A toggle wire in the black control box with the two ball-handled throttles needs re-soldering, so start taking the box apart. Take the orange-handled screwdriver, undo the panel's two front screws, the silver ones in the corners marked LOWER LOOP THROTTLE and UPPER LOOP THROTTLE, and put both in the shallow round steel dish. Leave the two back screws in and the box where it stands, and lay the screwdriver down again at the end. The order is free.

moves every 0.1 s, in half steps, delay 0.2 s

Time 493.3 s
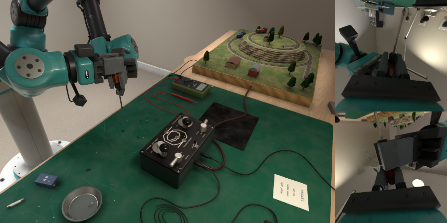C537 R475558382584509554446504584017 L473571377506505400600492506017

hold
L500502500499500497519
hold
R500500500
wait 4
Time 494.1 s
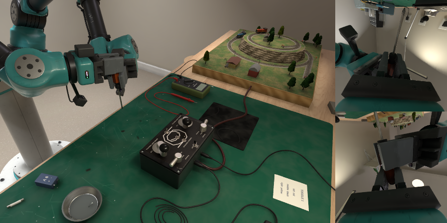C537 R475559382584509554446504584017 L473572377506504400599492506023

hold
L501498509
L502498528
L503498545503502484500
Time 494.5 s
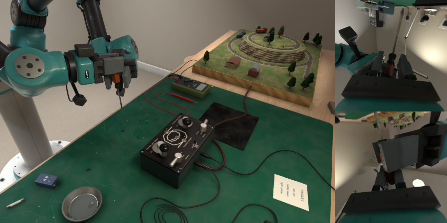C537 R475558382584510554446503584017 L473572378506504400599491506036

L502500549510508455500
R499500489500502500500 L503502545515514431508
R496498472501506498500 L505502539515518417500
R494494444499520496500 L505506525513520410500
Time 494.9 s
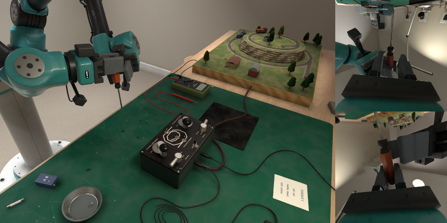C537 R475558382584510554446503584017 L474572387504508400595469501036

R498488413500540492500 L510510503511522409500
R511484399499552489500 L512514483509524411500
R530484396497556489500 L512514476507526410500
R544494411497552491500 L508512473506526412500
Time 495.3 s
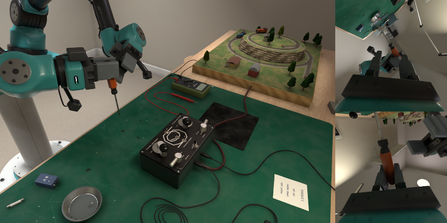C537 R475557367593505535464505593017 L475573390498520402552417482044

R551508430498544493500 L509512471505528411500
R548516454499532497500 L509510471504528413500
R538518472499524497500 L508512473505528411500
R523510486499514497500 L508510473505530411500
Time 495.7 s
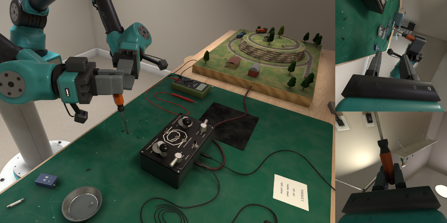C537 R486557348600499500500508600017 L478576383494530405475407472044

R512504495500506500500 L511512472505532411500
L511510472504532413500
L508510473504534413500
L508510473506534414500
